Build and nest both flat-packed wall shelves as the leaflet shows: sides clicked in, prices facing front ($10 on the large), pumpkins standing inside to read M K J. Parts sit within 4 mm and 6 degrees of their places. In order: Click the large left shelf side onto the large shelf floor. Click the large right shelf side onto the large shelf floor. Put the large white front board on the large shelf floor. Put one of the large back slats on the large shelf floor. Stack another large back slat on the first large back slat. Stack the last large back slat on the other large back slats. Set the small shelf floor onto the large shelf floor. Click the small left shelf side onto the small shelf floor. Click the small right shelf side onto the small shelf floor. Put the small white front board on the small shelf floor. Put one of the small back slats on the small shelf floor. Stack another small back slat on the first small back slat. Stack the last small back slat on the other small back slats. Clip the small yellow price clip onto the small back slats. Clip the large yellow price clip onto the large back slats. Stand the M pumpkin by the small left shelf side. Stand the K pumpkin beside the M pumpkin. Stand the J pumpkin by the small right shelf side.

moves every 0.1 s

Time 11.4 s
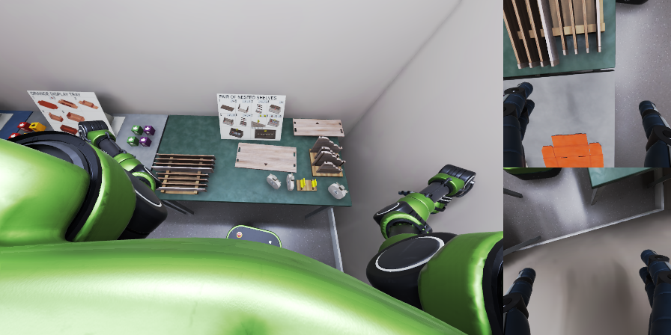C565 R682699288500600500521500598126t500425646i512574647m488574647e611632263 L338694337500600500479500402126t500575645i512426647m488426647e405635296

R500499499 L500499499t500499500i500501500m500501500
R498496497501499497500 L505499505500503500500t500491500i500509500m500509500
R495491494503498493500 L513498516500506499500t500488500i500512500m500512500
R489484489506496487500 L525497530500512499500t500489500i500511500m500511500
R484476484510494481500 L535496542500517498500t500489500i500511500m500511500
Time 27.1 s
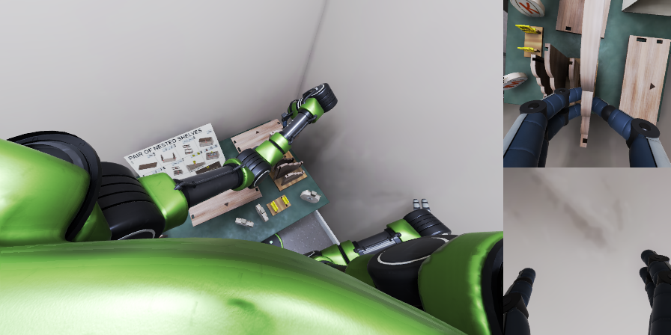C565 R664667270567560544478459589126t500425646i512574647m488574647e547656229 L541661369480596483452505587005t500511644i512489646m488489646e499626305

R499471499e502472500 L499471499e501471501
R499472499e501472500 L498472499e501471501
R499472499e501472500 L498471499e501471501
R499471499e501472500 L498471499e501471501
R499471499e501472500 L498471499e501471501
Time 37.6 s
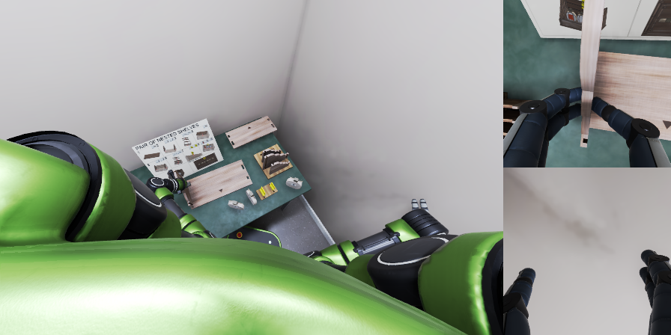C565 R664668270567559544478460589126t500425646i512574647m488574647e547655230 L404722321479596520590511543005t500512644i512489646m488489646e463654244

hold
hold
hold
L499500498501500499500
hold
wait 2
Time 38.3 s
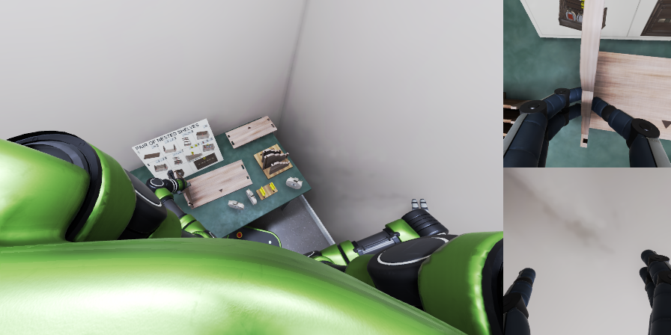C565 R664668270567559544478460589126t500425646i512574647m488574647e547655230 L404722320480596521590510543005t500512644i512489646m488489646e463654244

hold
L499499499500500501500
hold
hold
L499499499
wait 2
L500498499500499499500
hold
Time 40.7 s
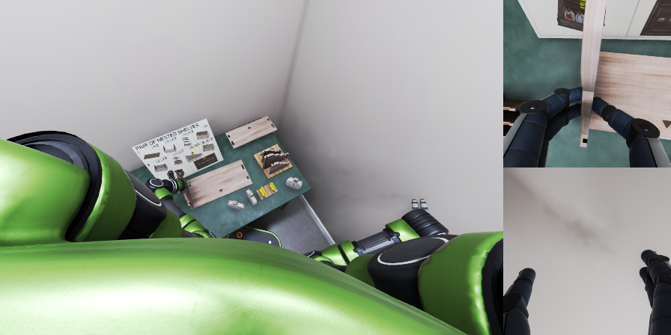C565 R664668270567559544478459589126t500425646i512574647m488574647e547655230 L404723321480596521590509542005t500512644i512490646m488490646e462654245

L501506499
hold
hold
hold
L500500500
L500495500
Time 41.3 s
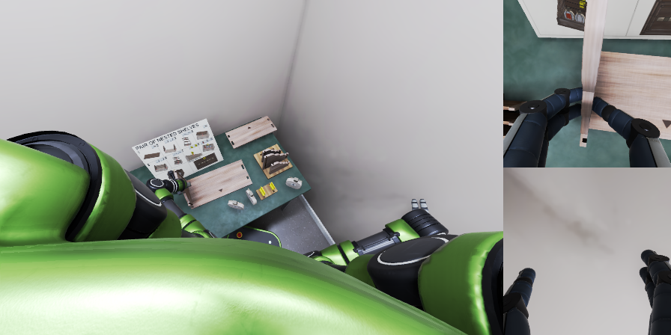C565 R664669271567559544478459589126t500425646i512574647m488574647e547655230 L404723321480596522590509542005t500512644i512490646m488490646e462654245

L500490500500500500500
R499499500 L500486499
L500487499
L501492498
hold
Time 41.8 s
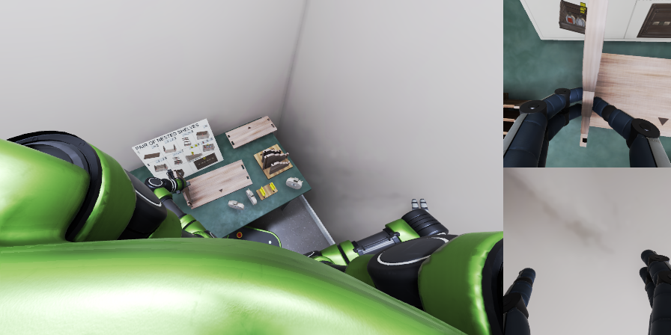C565 R664668270567559544478460589126t500425646i512574647m488574647e547655230 L404719320480596521590509542005t500512644i512490646m488490646e463653244

hold
hold
L500505501500498499500
L501509502500497498500
L501510502
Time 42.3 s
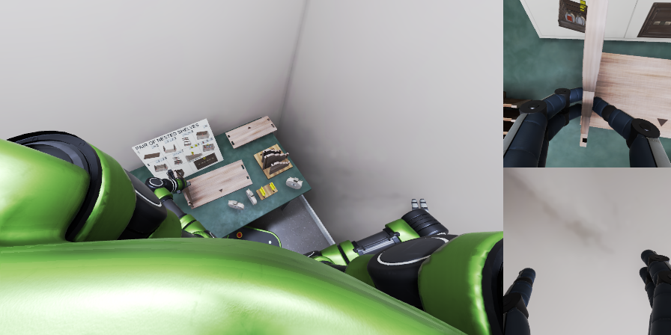C565 R664668270567559544478460589126t500425646i512574647m488574647e547655230 L405721321481596521589508544005t500512644i512490646m488490646e463654244

L501507501500500499500
hold
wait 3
L500499500
L500499500500500499500
hold
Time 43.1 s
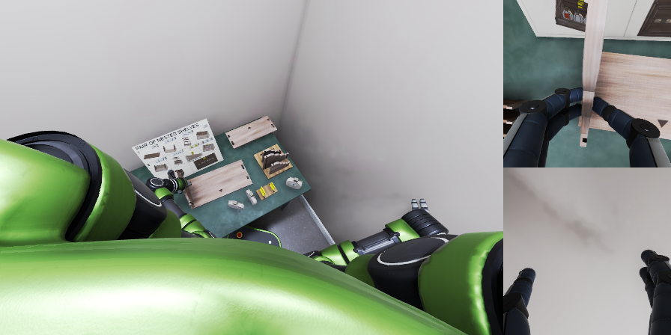C565 R664668270567559544478460589126t500425646i512574647m488574647e547655230 L405722321482596521590508543005t500512644i512490646m488490646e462654245

hold
hold
L501499499
hold
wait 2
L500501500
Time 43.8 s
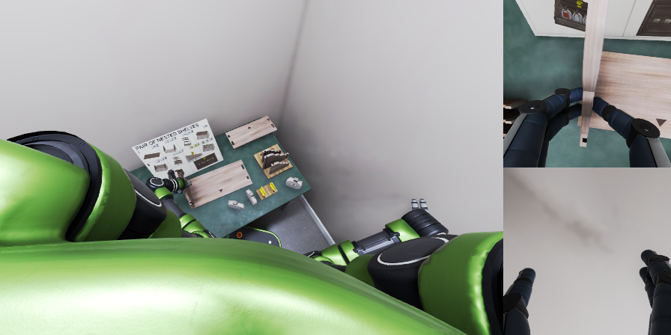C565 R664668270567559544478460589126t500425646i512574647m488574647e547655230 L405722321482596521590507543005t500512644i512490646m488490646e462654245

L500504500
L501506500
L501506499
hold
hold
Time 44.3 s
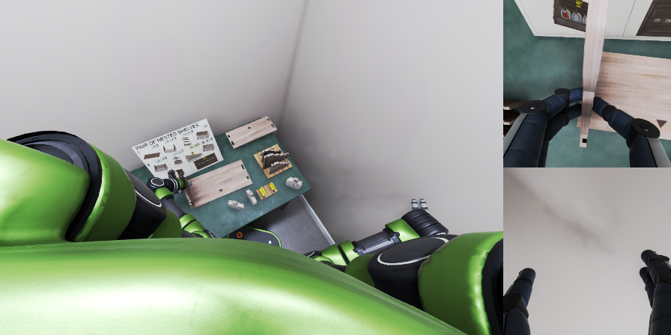C565 R664669271567559544478459589126t500425646i512574647m488574647e547655230 L405723322482596521590507543005t500512644i512490646m488490646e462654245

L500505499
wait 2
L500500499
L500495499
L500490500500500500500
L500486500i500527485m500528484
L500487500
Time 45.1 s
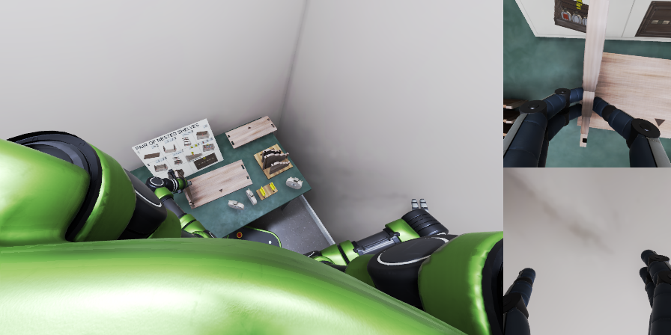C565 R664668270567559544478460589126t500425646i512574647m488574647e548655229 L406721321482596521590507543005t500512644i512490646m488490646e463654244

hold
hold
hold
hold
L497503498
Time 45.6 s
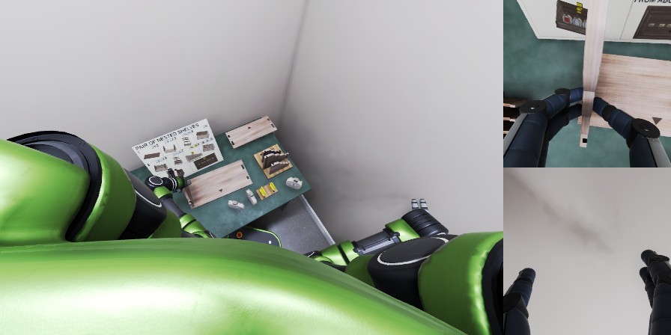C565 R664668270567559544478460589126t500425646i512574647m488574647e547655230 L406719322482596521590507543005t500512644i512490646m488490646e463654244

L495506497501499500500
L493507496
L494507496
L495506497500501500500
L497504498500502500500
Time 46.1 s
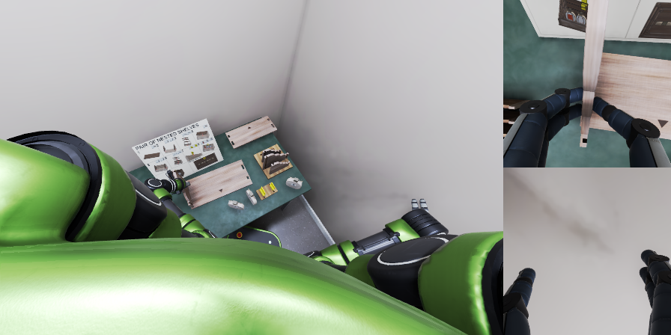C565 R664668270567559544478460589126t500425646i512574647m488574647e547655230 L403722321482596522590507544005t500512644i512490646m488490646e463654245

hold
hold
L500500499
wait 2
L500499499500500499500
hold
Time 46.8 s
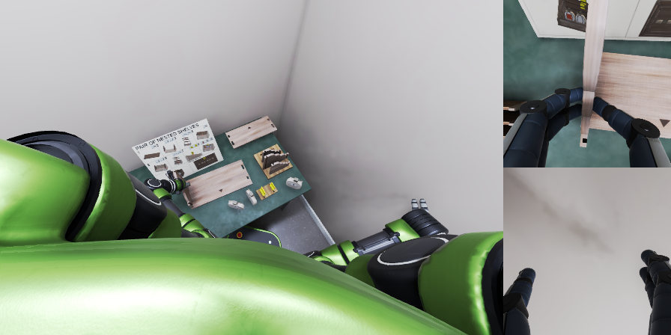C565 R664668270567559544478460589126t500425646i512574647m488574647e547655230 L403722320483596522590507543005t500512644i512490646m488490646e462654246

hold
hold
L500502499
L500504499
L500506499
L500506499
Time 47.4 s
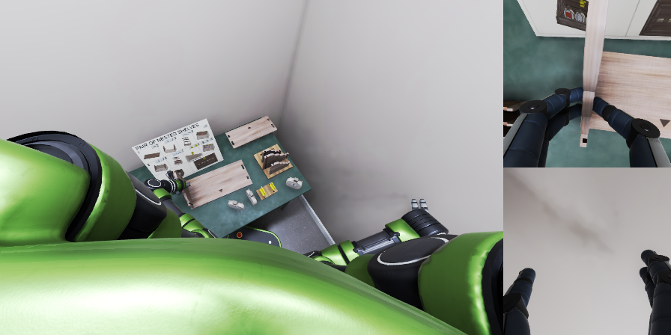C565 R664668270567559544478460589126t500425646i512574647m488574647e547655230 L403723320483596522590506543005t500512644i512490646m488490646e462654246

hold
L500502499
hold
L500500499
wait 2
L500504499
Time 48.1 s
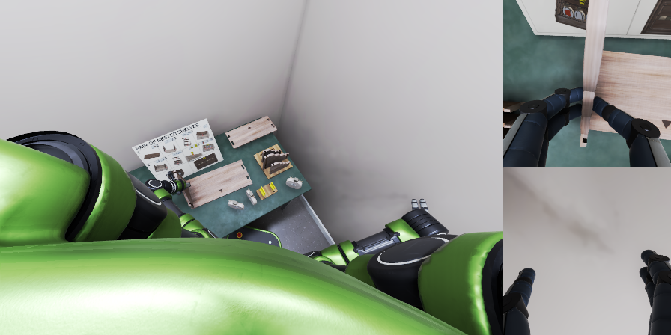C565 R664668270567559544478460589126t500425646i512574647m488574647e547655230 L403725320483596522590506543005t500512644i512490646m488490646e462654246

L500508499
L500513499
L500516498
L500516498t500470481i500525487m500525487
hold
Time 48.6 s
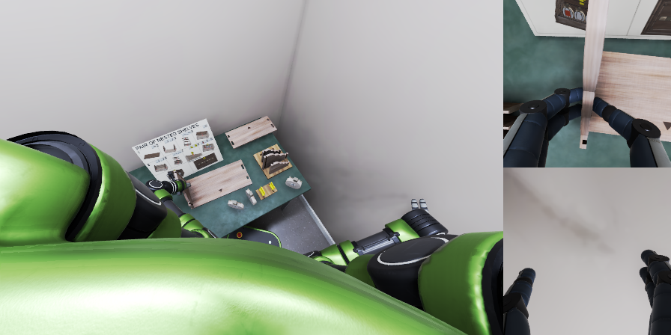C565 R664669271567560544478459589126t500425646i512574647m488574647e546655231 L402726321482596523590507543005t500512644i512490646m488490646e460654248

L500511499
L500507499
L500503499
L500499499
hold
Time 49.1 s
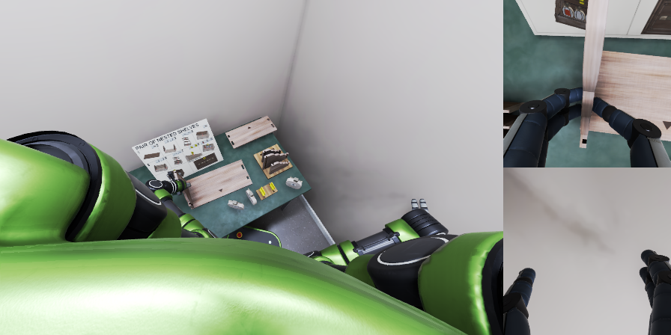C565 R664668271567559544478459589126t500425646i512574647m488574647e547655230 L403725321483596522590507543005t500512643i512490646m488490646e462654246

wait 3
Lt500484492i500513494m500513494
Lt500501500i500501500m500501500
Lt500501500i500499500m500499500
Lt500502500i500498500m500498500
Lt500503500i500497500m500497500
Li500497500m500497500
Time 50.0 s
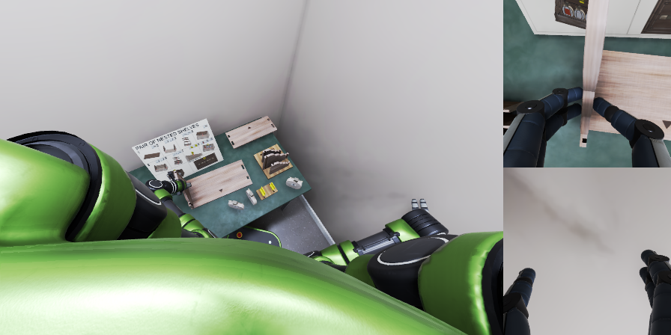C565 R664668270567559544478460589126t500425646i512574647m488574647e547655230 L404725320483596522590506543012t500515644i512487646m488487646e462654246

hold
Li500496500m500496500
Lt500502501i500496500m500496500
hold
Lt500502501
hold
